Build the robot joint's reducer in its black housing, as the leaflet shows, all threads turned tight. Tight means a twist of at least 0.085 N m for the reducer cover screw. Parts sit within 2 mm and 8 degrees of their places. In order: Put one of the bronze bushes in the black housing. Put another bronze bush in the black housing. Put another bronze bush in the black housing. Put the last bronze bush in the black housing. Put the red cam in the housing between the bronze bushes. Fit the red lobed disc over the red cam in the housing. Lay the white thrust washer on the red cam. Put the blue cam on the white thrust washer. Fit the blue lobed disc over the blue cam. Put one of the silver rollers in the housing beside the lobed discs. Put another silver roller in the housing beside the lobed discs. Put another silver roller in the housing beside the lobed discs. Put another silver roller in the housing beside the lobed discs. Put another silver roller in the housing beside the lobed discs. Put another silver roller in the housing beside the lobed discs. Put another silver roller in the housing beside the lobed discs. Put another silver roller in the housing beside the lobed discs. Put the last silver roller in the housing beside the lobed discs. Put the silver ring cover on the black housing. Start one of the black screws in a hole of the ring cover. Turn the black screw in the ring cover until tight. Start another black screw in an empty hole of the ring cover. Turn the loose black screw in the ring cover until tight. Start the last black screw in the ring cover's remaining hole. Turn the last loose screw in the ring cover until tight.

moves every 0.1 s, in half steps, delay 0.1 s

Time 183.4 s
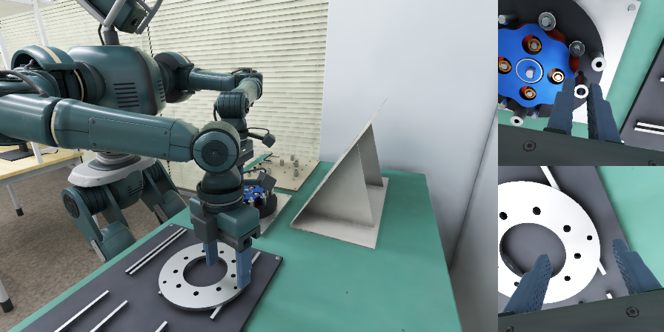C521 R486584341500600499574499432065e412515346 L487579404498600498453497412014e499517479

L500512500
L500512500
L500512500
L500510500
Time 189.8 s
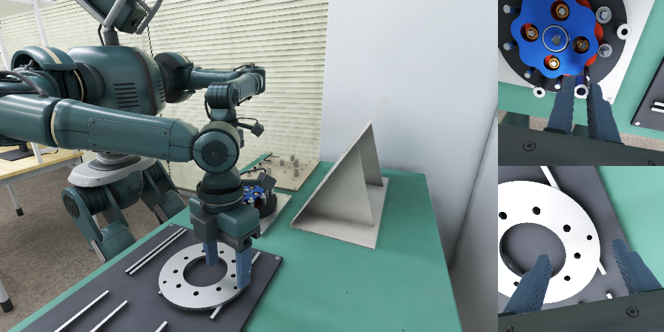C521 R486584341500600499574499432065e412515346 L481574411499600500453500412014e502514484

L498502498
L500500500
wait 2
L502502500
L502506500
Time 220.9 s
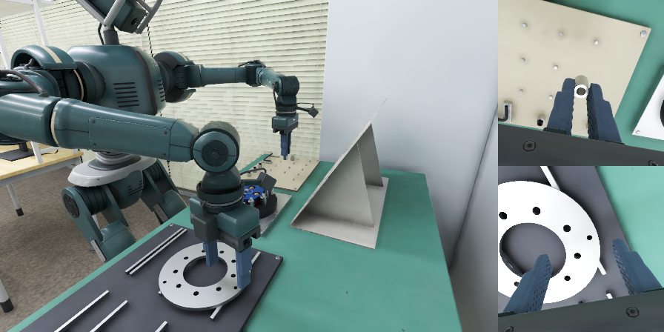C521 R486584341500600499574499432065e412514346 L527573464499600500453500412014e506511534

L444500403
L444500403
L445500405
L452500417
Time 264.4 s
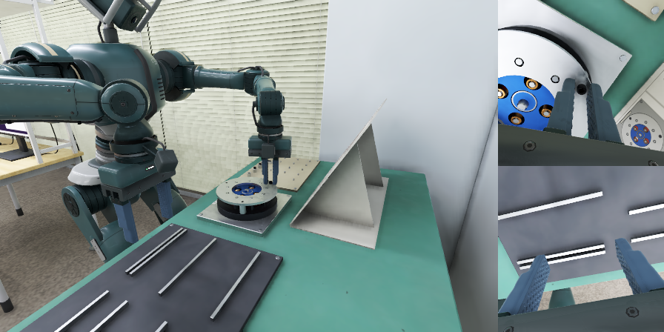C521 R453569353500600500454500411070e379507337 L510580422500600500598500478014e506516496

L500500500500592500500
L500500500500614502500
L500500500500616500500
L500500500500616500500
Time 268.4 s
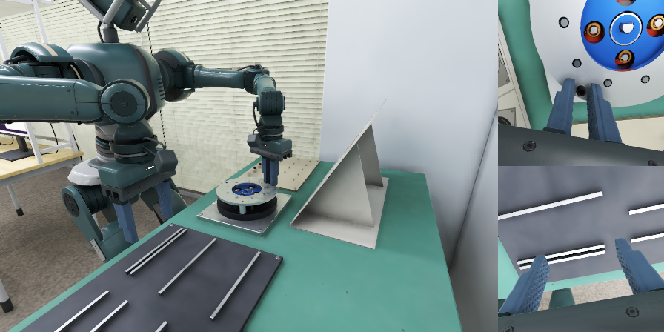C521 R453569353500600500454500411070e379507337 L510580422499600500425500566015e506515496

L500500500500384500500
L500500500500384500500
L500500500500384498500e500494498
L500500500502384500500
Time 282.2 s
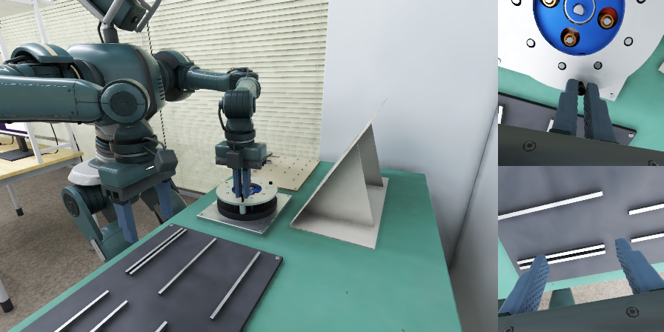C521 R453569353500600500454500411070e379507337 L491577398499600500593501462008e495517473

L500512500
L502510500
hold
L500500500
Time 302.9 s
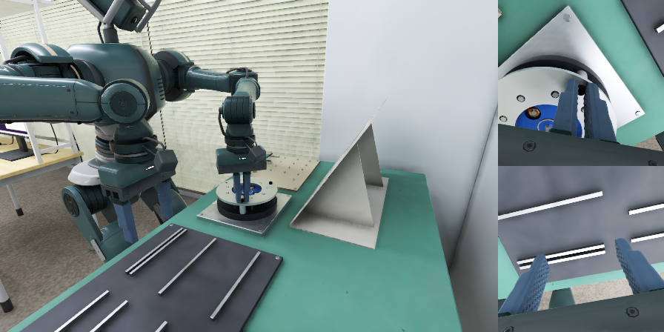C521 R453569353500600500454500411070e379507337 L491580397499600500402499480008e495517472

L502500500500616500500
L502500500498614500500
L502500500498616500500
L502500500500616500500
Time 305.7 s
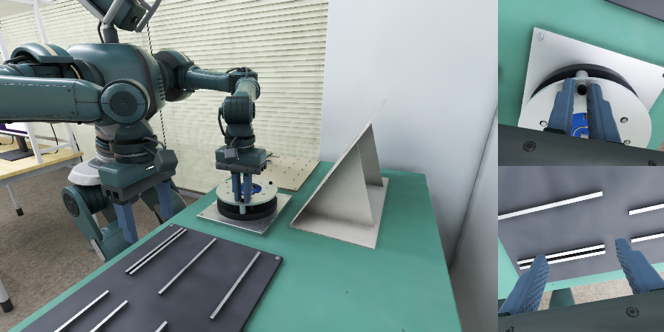C521 R453569353500600500454500411070e379507337 L491580397499600500405499532014e495516472

L500502500500384500500
L500500500500384500500
L500498500500384500500
L500500500500384500500
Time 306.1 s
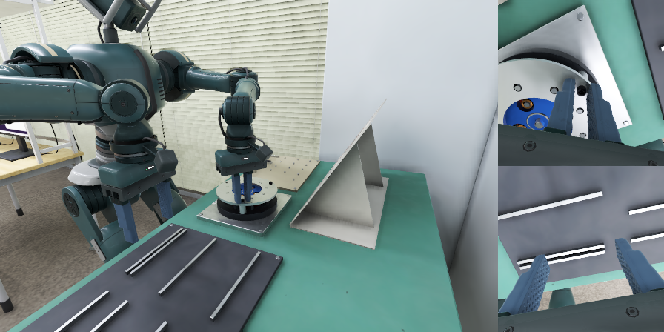C521 R453569353500600500454500411070e379507337 L491580397499600500413499451014e495517472

L500500500500384500500
L500500500500386500500
L500500500500386500500
L500500500500384500500
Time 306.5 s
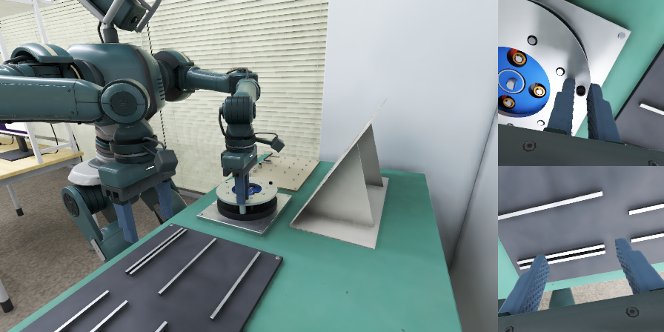C521 R453569353500600500454500411070e379507337 L491580397499600499468499405014e495517472

L500500500500384500500
L500500500502384500500
L500500500502392500500
L498500500500430500500
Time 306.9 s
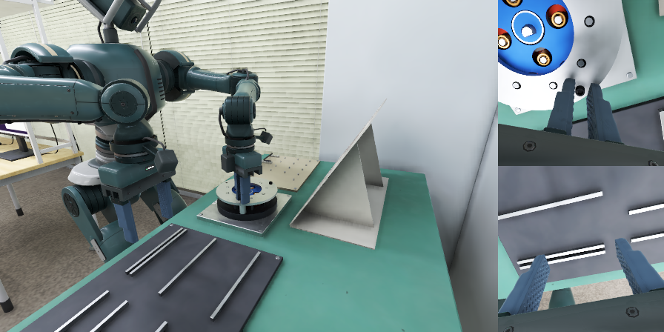C521 R453569353500600500454500411070e379507337 L491580397499600499549500413014e495518472

hold
L500500500500496500500
hold
L500500500500508500485
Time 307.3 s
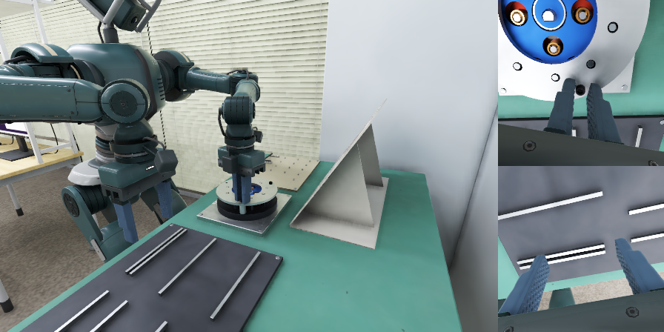C521 R453569353500600500454500411070e379507337 L491580397499600499573500432014e495518472

L500500500500546500500
L502500500500588500500
L502500500500612500500
L502500500500618500500
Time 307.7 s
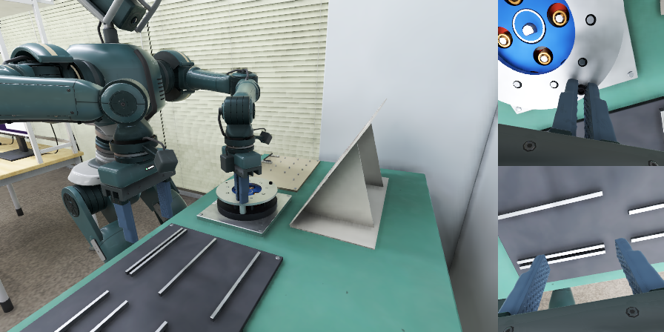C521 R453569353500600500454500411070e379507337 L491580397499600500549500413008e495518472

L502500500500616500500
L502500500498616500500
L502500498498616500500
L502500498500616500500
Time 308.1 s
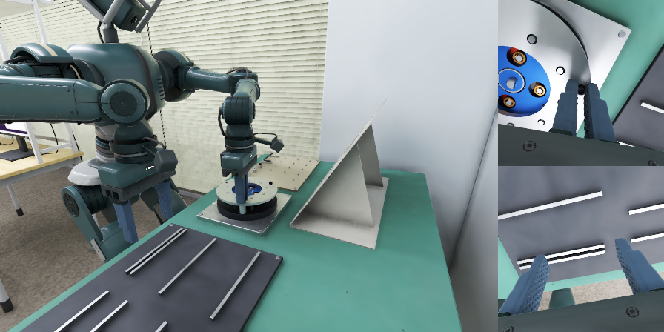C521 R453569353500600500454500411070e379507337 L491580398499600500458499409008e495517472

L502500498500616500500
L502500498498614500500
L502500498498616500500
L502500498498616500500
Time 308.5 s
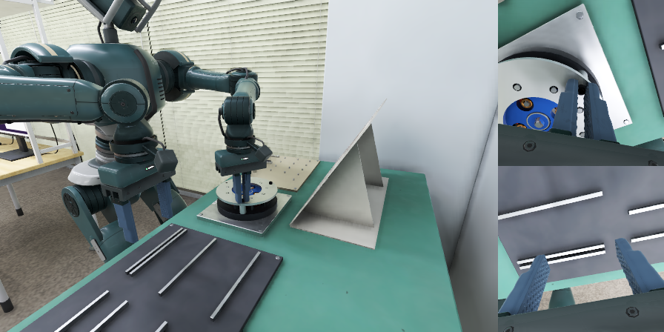C521 R453569353500600500454500411070e379507337 L491580398499600500405499470008e494517472

L502500498498616500500
L502500498500616500500
L502500498500616500500
L502500498498616500500
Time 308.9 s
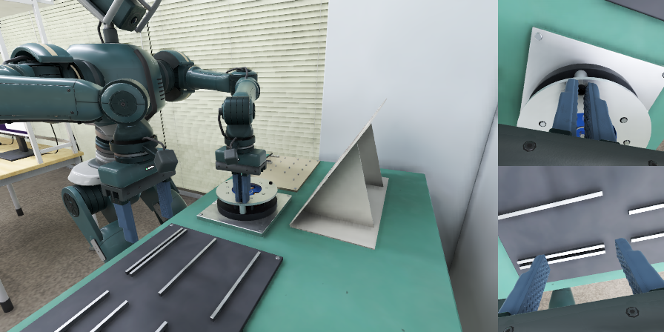C521 R453569353500600500454500411070e379507337 L491580398499600501414499551008e494517472

L502500498498616500500
L502500498500616500500
L500500498500618500500
L500500498500612500500
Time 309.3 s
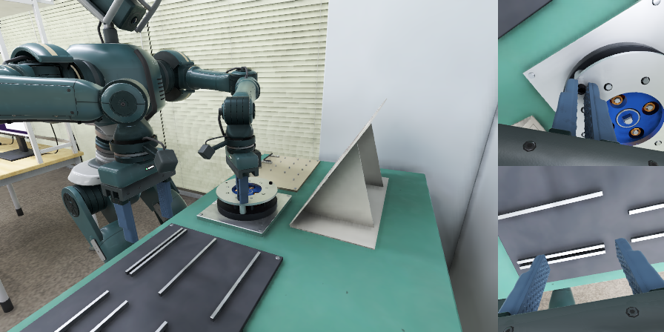C521 R453569353500600500454500411070e379507337 L491580398500600500479500598009e495516472

L500500500498586500500
L500500500500556500500
L500500500500542500500
L498500500500538500500
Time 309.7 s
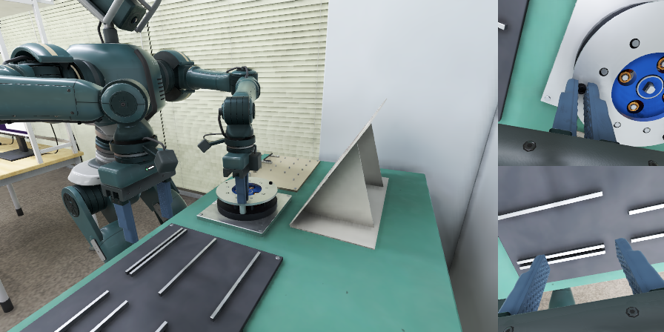C521 R453569353500600500454500411070e379507337 L491580397500600499531501595008e495516472

L500500500500538500500
L500500500500500500500
hold
hold
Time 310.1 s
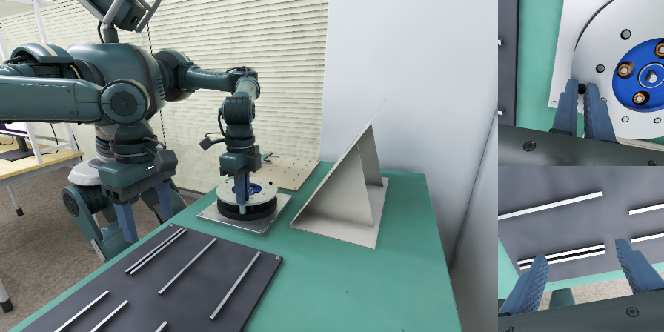C521 R453569353500600500454500411070e379507337 L491580397500600499548501588008e495516472

hold
hold
L500500500500504500500
L500500500500532500500
L500500500500564500500
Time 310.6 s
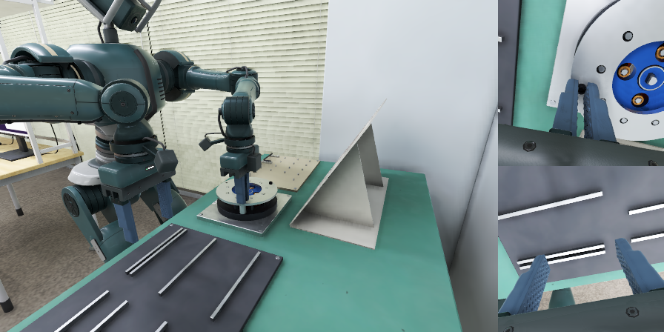C521 R453569353500600500454500411070e379507337 L491580397500600499544501590008e495516472

L500500500500580500500
L500500500500582500500
L500500500500582500500
L502500502500580498500
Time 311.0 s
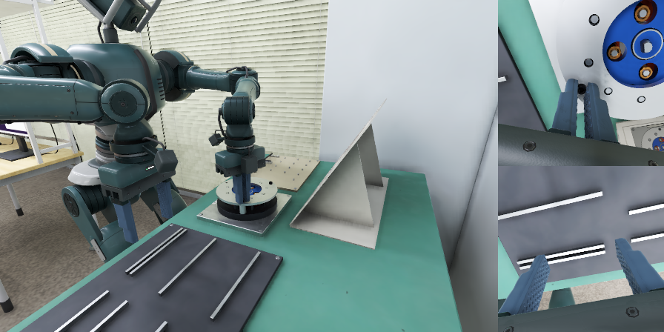C521 R453569353500600500454500411070e379507337 L491580397500600499582501557009e495516472

L502500500500564498500
L502500500502542498500
L502500500502522500500
hold
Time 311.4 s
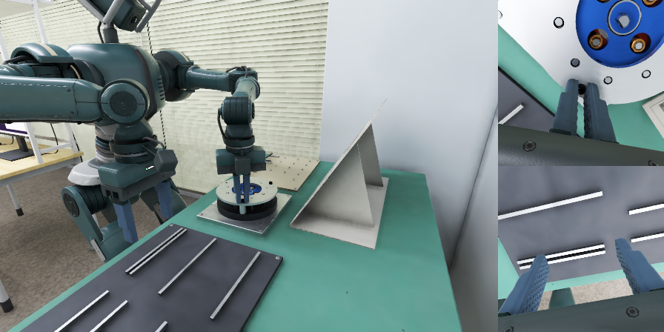C521 R453569353500600500454500411070e379507337 L491580397500600500599500513008e495516472

hold
hold
L502500500500500498510
hold
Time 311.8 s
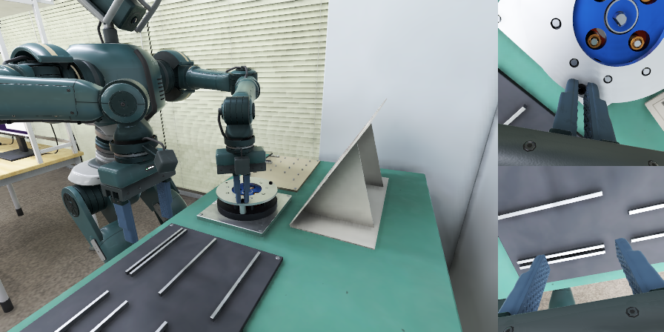C521 R453569353500600500454500411070e379507337 L491580397500600500599501511009e495516472

hold
hold
L500496500
L500486500
L501478516500490502500
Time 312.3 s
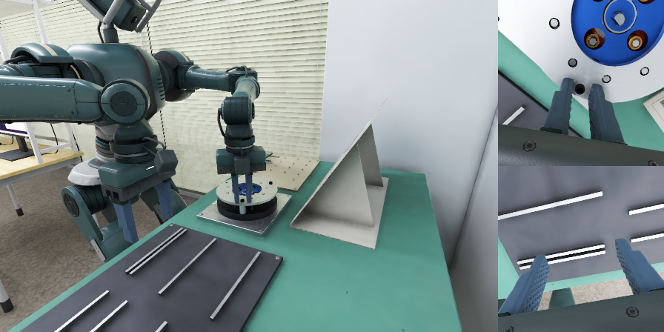C521 R453569353500600500454500411070e379507337 L491580397500600500599500511018e495515472

L507476544500472502500
L511482563500446500500
L512490569500416500500
L511498567500398500503
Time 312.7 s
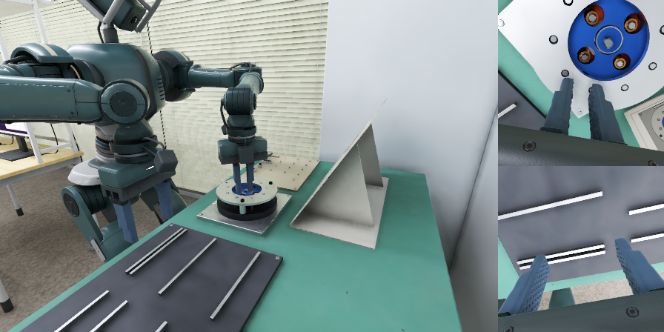C521 R453569353500600500454500411070e379507337 L492576403500600500597500524018e499513479

L511500567500392502500
L510500569500392502500
L512500571500394502500
L511502575502396502500
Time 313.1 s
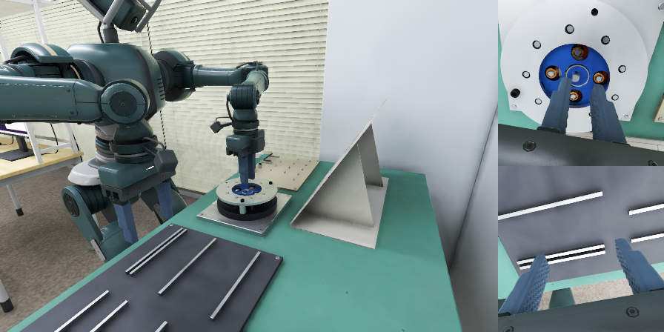C521 R453569353500600500454500411070e379507337 L495575419500600499549501587021e505512494

L512502581502398502500
L514500584502398502500
L514500582502396500500
L513500577502394500500
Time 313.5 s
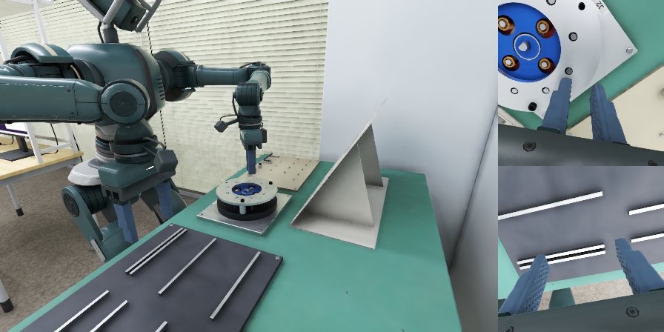C521 R453569353500600500454500411070e379507337 L498576436499600499477501597021e508512510

L511500577502392500500e497492577
L513500579500394500500
L514500586500398500500
L514500584502402502500
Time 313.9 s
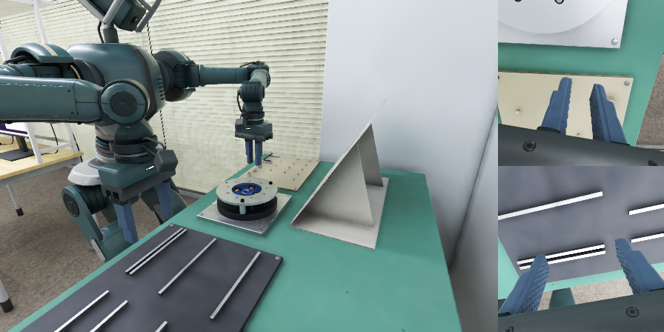C521 R453569353500600500454500411070e379507337 L500575452500600499416500554021e507511527

L511500575502398502500
L511500567502394500500
L511500565502392500500
L511502567502392500500e473494564
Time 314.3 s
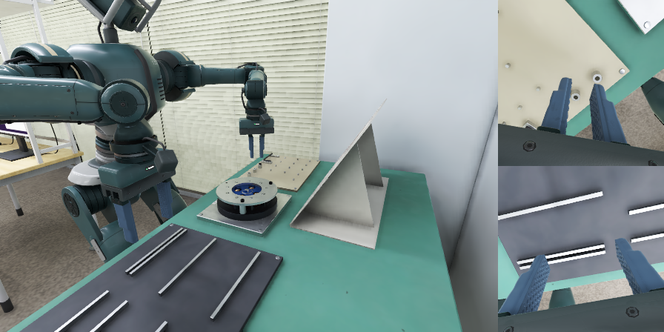C521 R453569353500600500454500411070e379507337 L502575466499600499400499493021e503512543

L512504573502396500500
L510516571500414500500
L510538561500444500500
L507550542502470500500
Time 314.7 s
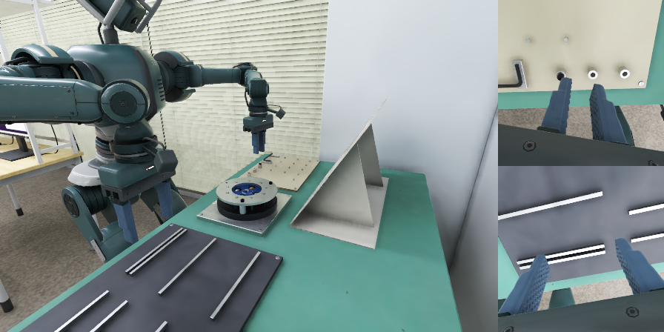C521 R453569353500600500454500411070e379507337 L505577482499600499436499423021e496512557

L505544519502488500500
L501526504
L500510500
hold
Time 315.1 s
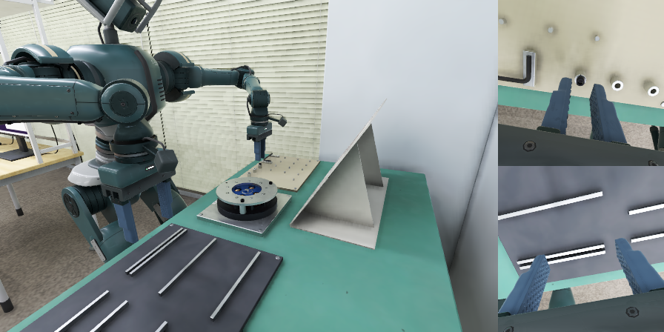C521 R453569353500600500454500411070e379507337 L506585488499600500448499415021e494515560

hold
L500510500500500500497
L498520502
L498524502
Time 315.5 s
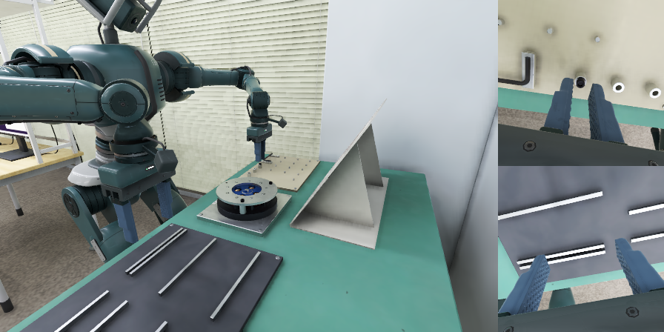C521 R453569353500600500454500411070e379507337 L506587488499600500448499415018e494515560

L500518500
L502512500
L500506500
L500502500
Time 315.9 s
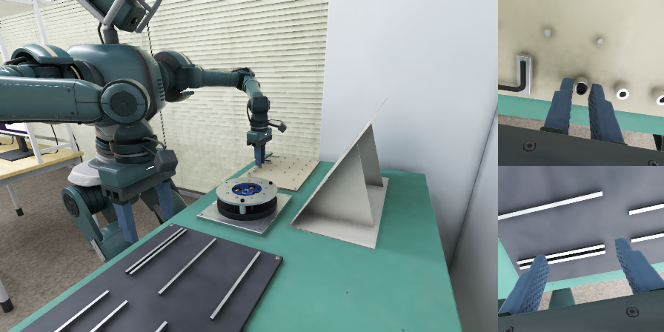C521 R453569353500600500454500411070e379507337 L506590488499600500448499415018e494516560

hold
L500500500500500500482
hold
hold
hold
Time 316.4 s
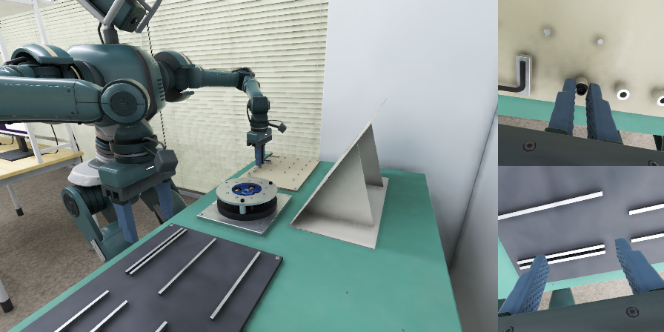C521 R453569353500600500454500411070e379507337 L506590488499600500448499415009e494516560

hold
hold
L500486500
L500470498
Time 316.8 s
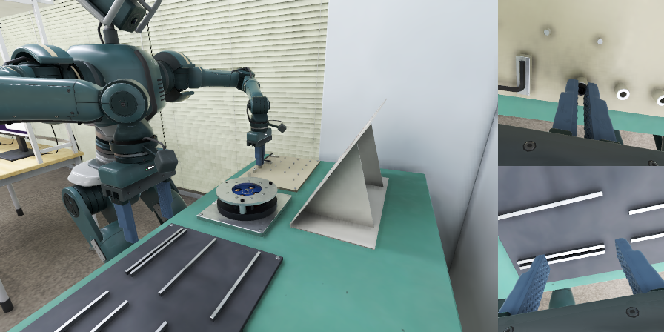C521 R453569353500600500454500411070e379507337 L506590488499600500448499415008e494516560

L499446496
L496430489500498500500
L486438465500488500500e516480480
L475460443500474500500e530486454
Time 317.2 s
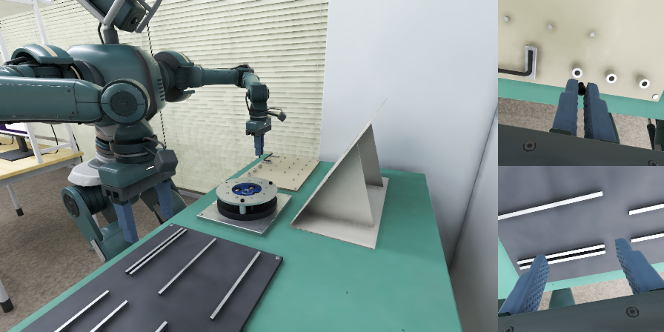C521 R453569353500600500454500411070e379507337 L506578486500600499449499414008e493514561

L472482438502466500500e536490445
L475494445500464500500e527500448
L478500450500462500500e524504453
L478500450500462500500
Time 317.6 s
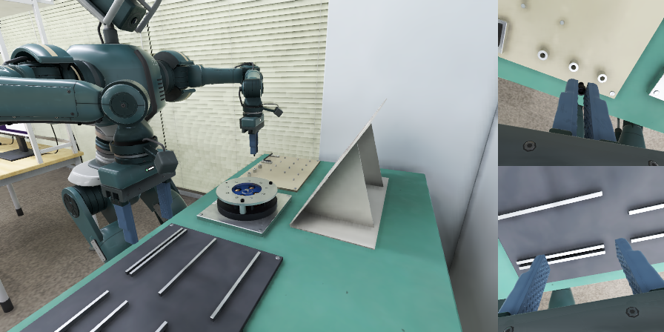C521 R453569353500600500454500411070e379507337 L500574474500600500471500404008e500512551

L478502450500462500500
L478498450500462500500
L478502452500462500500
L478500450498462500500
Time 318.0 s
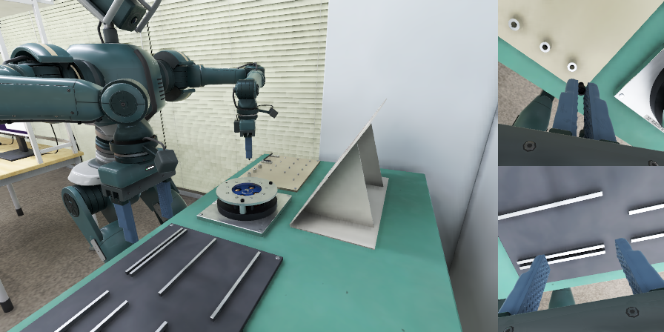C521 R453569353500600500454500411070e379507337 L495575464500600500498500400008e504513540

L478500450498462500500
L478500450500462500500
L478500450500462500500
L478500450500462500500
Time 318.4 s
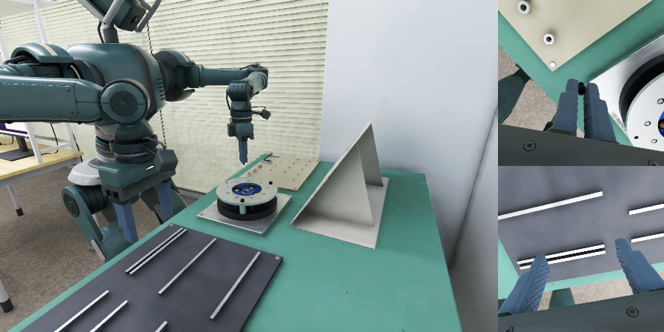C521 R453569353500600500454500411070e379507337 L491575453500600500526500403008e507514528

L478500452500462500500
L478500452500462500500e502498441
L478500450500462500500
L478500450498462500500
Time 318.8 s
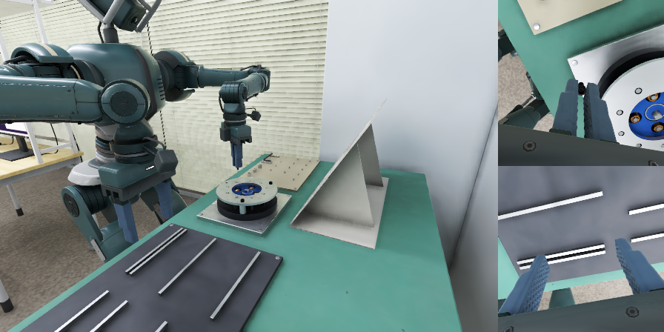C521 R453569353500600500454500411070e379507337 L487575445500600500548500412008e508515516

L478500450498462500500
L478500450500462500500
L480500454500466500500
L481502458500472500500
